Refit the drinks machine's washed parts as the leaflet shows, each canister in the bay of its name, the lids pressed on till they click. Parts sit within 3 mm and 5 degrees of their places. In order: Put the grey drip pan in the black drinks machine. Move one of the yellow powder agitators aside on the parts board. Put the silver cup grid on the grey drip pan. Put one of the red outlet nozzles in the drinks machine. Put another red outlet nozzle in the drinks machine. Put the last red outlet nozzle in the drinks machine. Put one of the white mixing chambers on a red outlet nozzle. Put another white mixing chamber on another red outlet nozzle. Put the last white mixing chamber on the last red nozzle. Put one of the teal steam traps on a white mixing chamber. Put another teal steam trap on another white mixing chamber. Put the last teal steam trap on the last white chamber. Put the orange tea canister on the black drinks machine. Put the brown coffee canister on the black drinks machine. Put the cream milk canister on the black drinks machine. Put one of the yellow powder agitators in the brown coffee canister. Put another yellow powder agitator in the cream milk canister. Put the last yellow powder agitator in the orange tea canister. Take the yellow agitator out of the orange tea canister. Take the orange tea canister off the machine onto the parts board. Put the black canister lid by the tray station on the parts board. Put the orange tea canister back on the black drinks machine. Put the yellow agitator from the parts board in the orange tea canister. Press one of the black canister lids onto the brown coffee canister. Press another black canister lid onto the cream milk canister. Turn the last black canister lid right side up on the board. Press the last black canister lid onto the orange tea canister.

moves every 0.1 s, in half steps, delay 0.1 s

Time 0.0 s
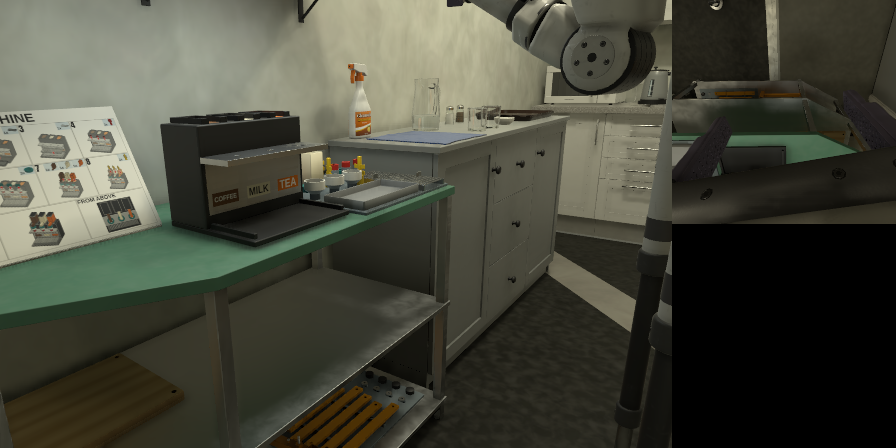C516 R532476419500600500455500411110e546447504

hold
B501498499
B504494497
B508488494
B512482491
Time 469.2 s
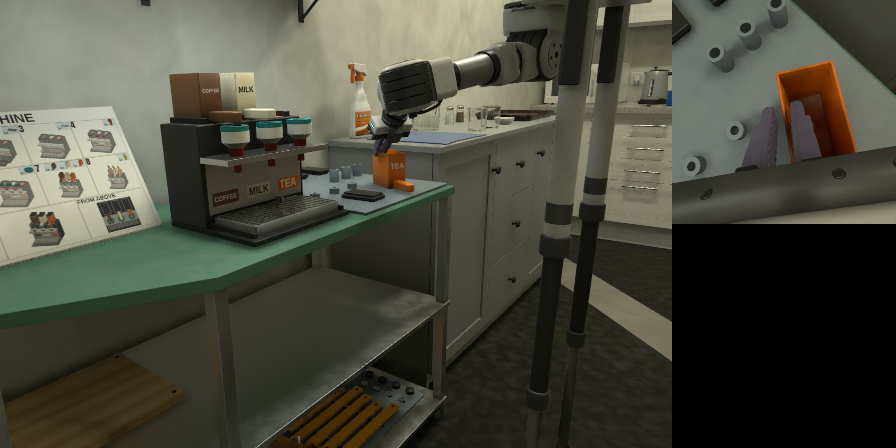C516 R526552613475577559592500539015e531505489

hold
R500500500500500500485
hold
hold
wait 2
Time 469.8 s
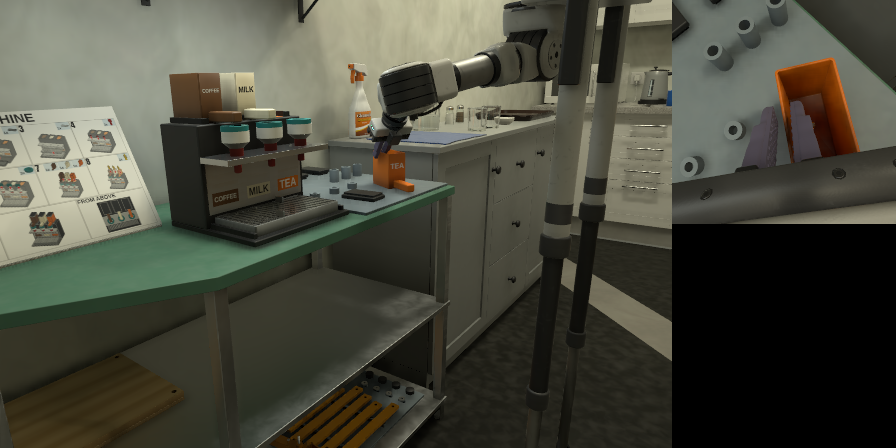C516 R526552613475576559592500539011e531505489

hold
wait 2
R500488500
R498474497
R483452486500498500500
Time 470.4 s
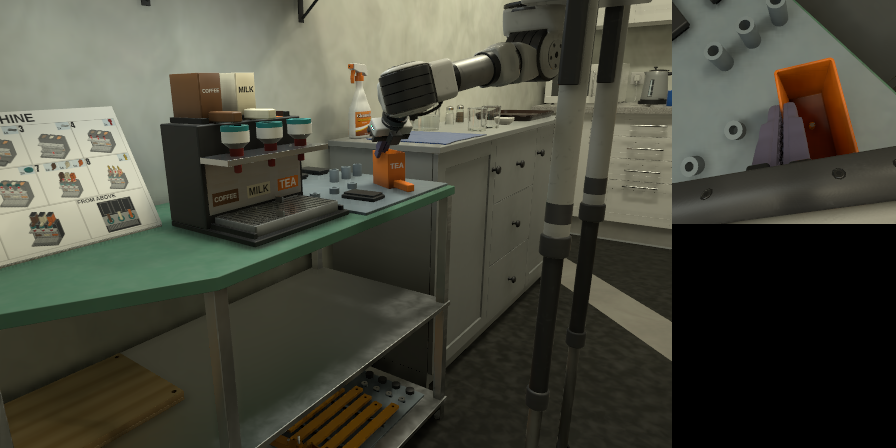C516 R526551613475576559592500539002e531503488

R465434474500496500500e511442471
R449426462499496498500
R440428454499496498500
R433428450499494498500
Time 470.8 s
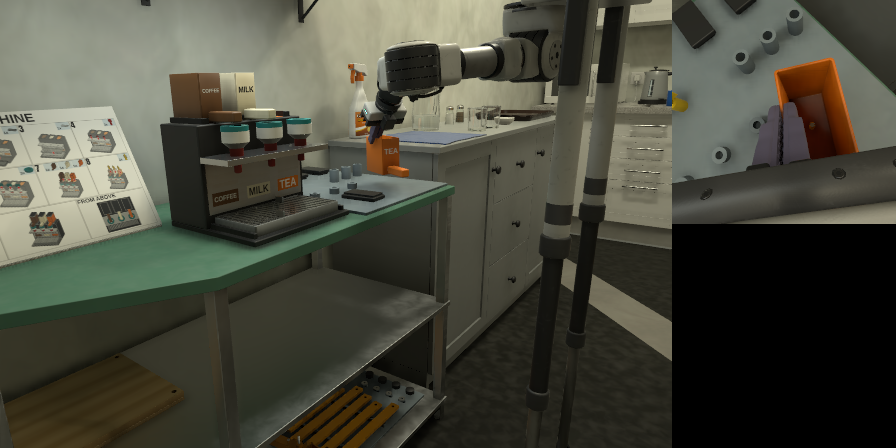C516 R518537606474577558591499541002e535491481

R430430450501492497500
R430430450501492497500
R428432449499492498500
R427432447498492497500
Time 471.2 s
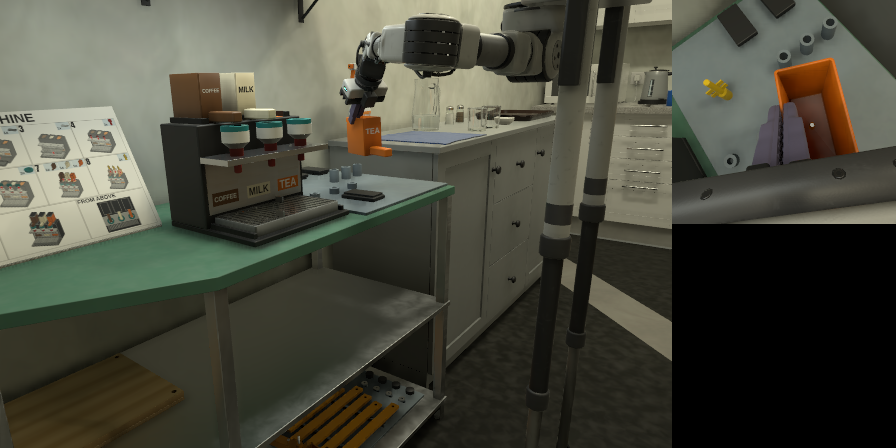C516 R506524597473577557589498546002e540485476

R427432447500490496500
R427432447500488496500
R427434447500488496500
R424438446501486497500
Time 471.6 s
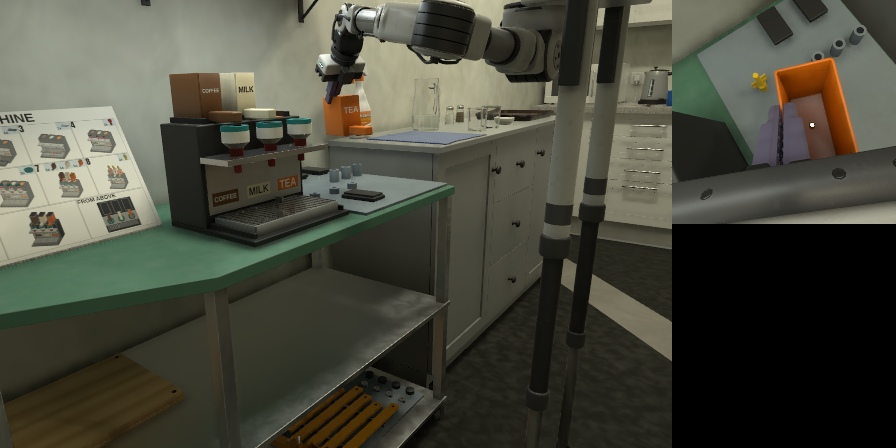C516 R489508584471579555585495552002e544478473

R423440444501482497500
R421444441500482496500
R418446440500480496500
R416456439500480496500
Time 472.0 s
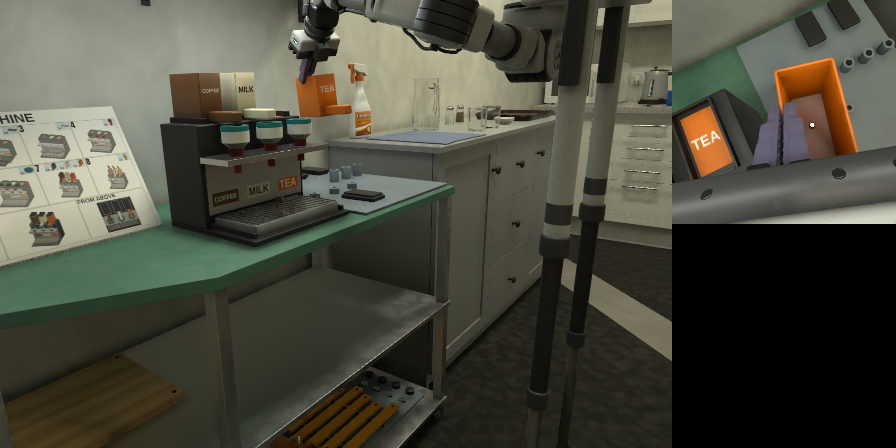C516 R473496572467579551578492562002e544474474

R415464438501478497500
R411480435500478496500
R411494435502478495500
R426506445502482495500
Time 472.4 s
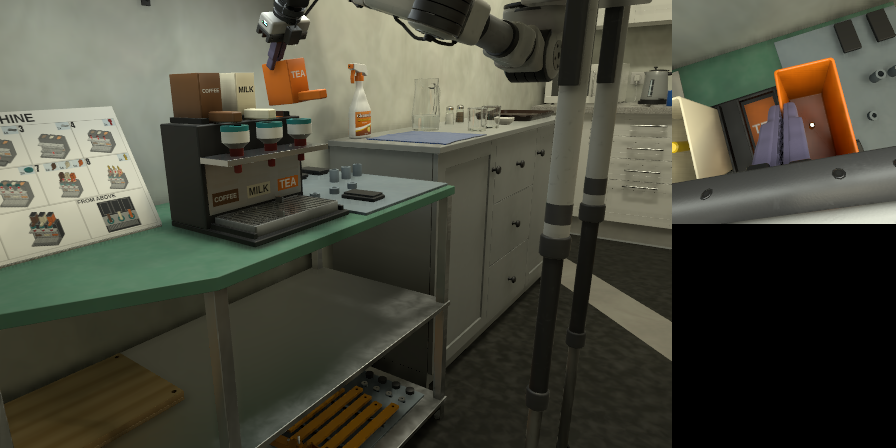C516 R455489559463580546567489573002e541471477

R444510461501486497500
R469508478
R489502492500496500500
hold
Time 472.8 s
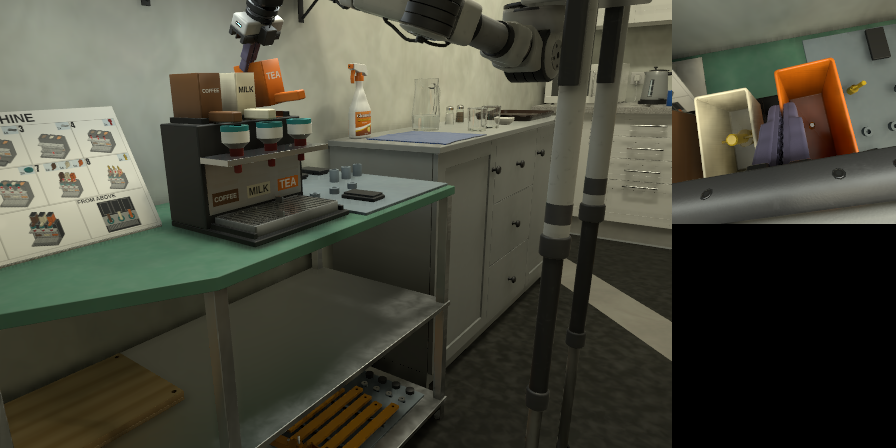C516 R445491552461581544561487578002e539472479

hold
R503506501
R503512501499498503500
R501512502
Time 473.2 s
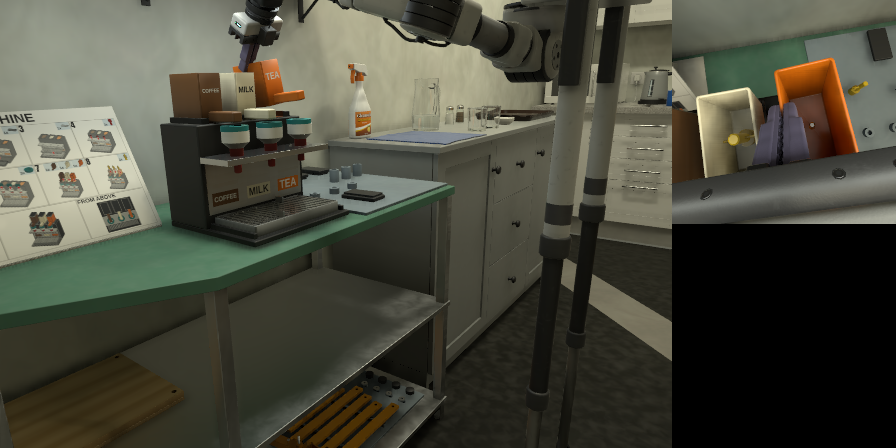C516 R445492552460581544560488579002e540472478

R501508502
R500506500
R497504499
R495502498
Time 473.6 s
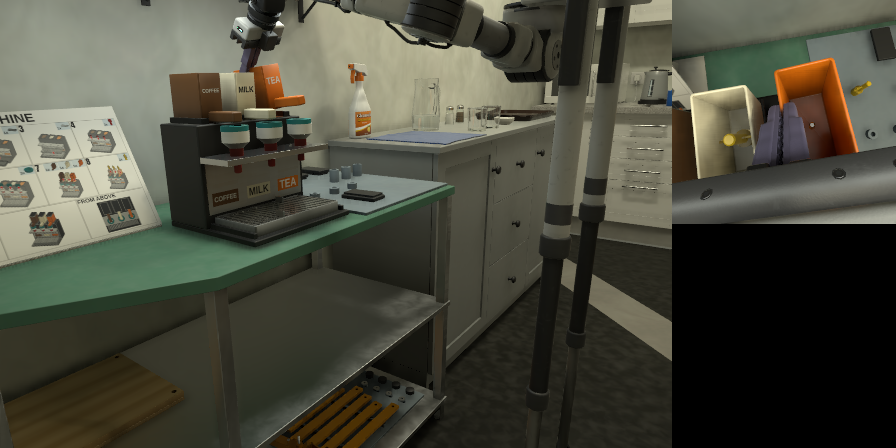C516 R445493552459580543560488579002e540473478

R493500499
R498502501498500505500
R506502503496500514500
R512508505496498518500
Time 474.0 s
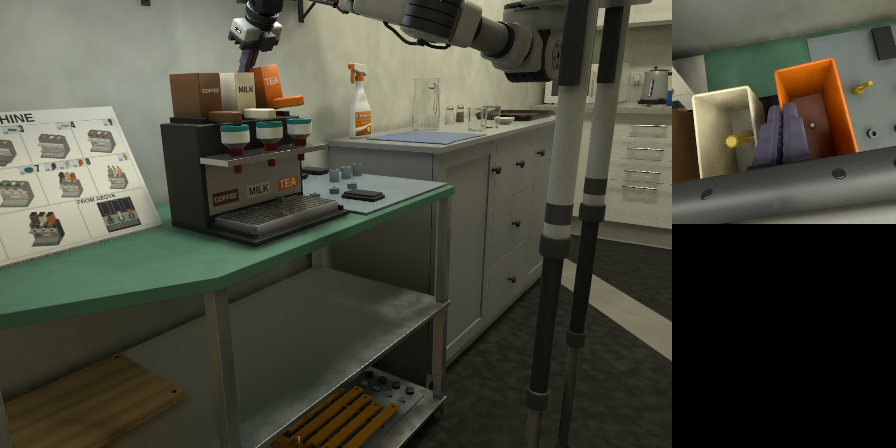C516 R445494552458580542560490579002e541473477

R512510505495500516500
R513510507496500514500
R510508506497500511500
R507504505
